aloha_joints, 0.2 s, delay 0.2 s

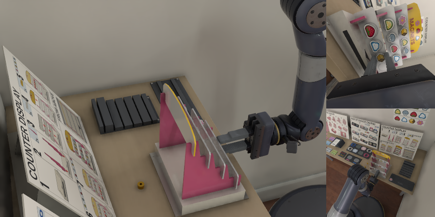R joints 2 69 118 -10 -94 -91, 540 22 65, 99 13 -4, 4 0 100, 26. Torso joints 495. Base. Camera 827 705 788, -15 -75 -65, -98 18 3
[0.032, 1.203, 2.060, -0.166, -1.647, -1.590, 0.24, 0.495, 0.000, 0.000, 0.000]

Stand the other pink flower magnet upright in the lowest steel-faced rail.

[0.038, 1.210, 2.082, -0.173, -1.675, -1.595, 0.24, 0.495, 0.000, 0.000, 0.000]
